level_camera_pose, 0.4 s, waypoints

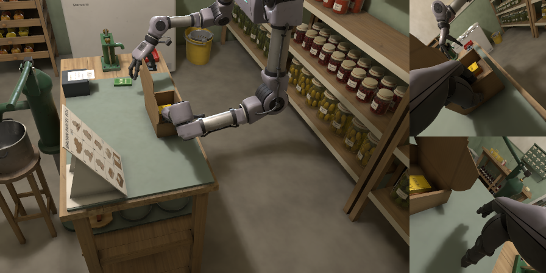R -230 821 1368, 1 100 0, -74 0 -68, 96, tips 15 -12 123, 26 105 124, 5 106 126, -11 40 66, -27 38 60. L -64 872 1049, -5 99 16, 29 17 -94, 5, tips 15 -41 123, 22 -61 125, 5 -61 124, -12 -43 55, -28 -40 51. Base. Camera 1726, 4 66 75, 100 -6 0
R443705592501600500426500432096t500500500i500500500m500500500r500500500l500500500 L484718512495599516529517406005t500500500i500500500m500500500r500500500l500500500 B500500500

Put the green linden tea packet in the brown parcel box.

R421708601500600500410500457096i500499500l500500499 L484718512495599516529516406000t502486494i499508497m500507498 B500500499
